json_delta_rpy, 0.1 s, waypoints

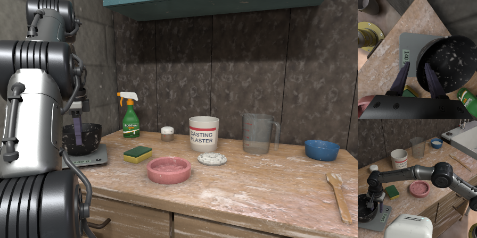R 459 372 943, 11 9 -99, 77 62 14, 40. Camera -139 -206 1161, 92 33 -20, 34 -94 0

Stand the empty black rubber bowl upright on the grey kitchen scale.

{"arm": {"position": {"x": -1.8, "y": -1.5, "z": 16.0}, "rotation": {"roll": 0.0, "pitch": -0.3, "yaw": -0.1}}}
